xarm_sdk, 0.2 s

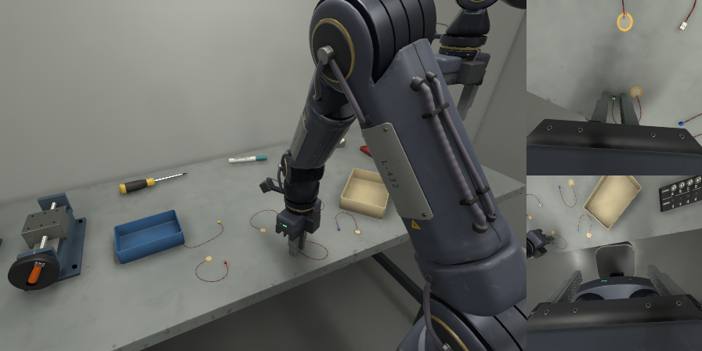R 377 -12 306, 0 0 -100, 0 -100 0, 110. L 411 271 12, 0 1 -100, 51 -86 -1, 18. Camera -35 505 521, 80 -28 -53, -33 -94 -2
right.set_servo_cartesian([377.2, -11.7, 305.9, 179.9, 0.1, 0.0])
right.set_gripper_position(850)
left.set_servo_cartesian([410.7, 270.9, 12.2, -179.7, -0.2, 30.5])
left.set_gripper_position(142)

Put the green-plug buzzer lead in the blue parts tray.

right.set_servo_cartesian([377.4, -11.6, 305.7, 180.0, 0.1, 0.0])
left.set_servo_cartesian([410.9, 270.9, 12.2, -179.7, -0.3, 30.5])
left.set_gripper_position(3)
